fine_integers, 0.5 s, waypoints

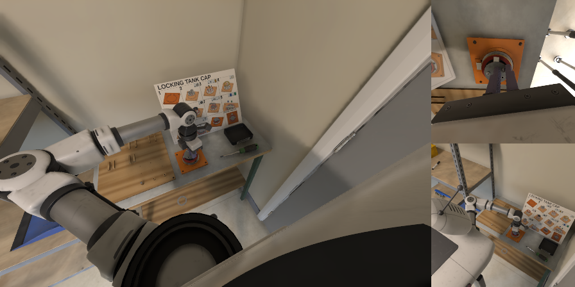R 636 -95 861, 0 0 -100, -96 -27 0, 12. Base. Camera 240 -32 1390, 59 -27 -76, -41 -91 0
63566,-9530,86133,25068,-18928,-18,1197,0,0,0

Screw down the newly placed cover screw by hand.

63542,-9516,86131,31176,-3789,-36,1197,1,-1,0
